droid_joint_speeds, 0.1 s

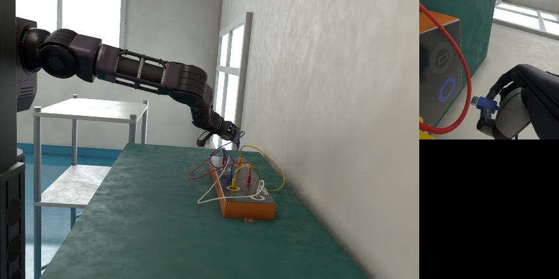R joints 28 82 -53 80 3 -37 30, 457 -650 106, 6 -86 -51, 100 7 0, 5, tips 14 27 91, 15 50 93, 6 38 52, -9 36 47, -18 35 42. Torso joints 660. Base. Camera -858 -510 376, 98 -2 -20, -1 -100 9

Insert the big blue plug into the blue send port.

[-0.02, -0.07, 0.00, -0.10, -0.08, 0.05, 0.05, 1.00, 0.006, -0.008, 0.018, 0.000, 0.007, 0.011, 0.000, 0.000, 0.000, 0.000, 0.000, 0.000, 0.000, 0.000, 0.000, 0.000, 0.000, 0.000, 0.00]
